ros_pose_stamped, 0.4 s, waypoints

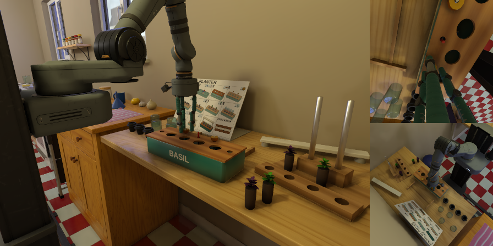R 470 -36 104, 0 0 -100, -45 -89 0, 37. Base. Camera -111 -639 370, 66 69 -28, 72 -70 -2
pose: {position: {x: 0.4702, y: -0.0358, z: 0.1044}, orientation: {x: -0.972, y: 0.233, z: -0.001, w: 0.001}}
gripper: {position: 0.0366}
base: {forward: 0.0000, left: 0.0000, turn_left: 0.000}

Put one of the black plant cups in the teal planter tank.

pose: {position: {x: 0.4691, y: -0.0164, z: 0.1343}, orientation: {x: -0.981, y: 0.192, z: -0.002, w: 0.002}}
gripper: {position: 0.0657}
base: {forward: 0.0000, left: -0.0002, turn_left: 0.000}
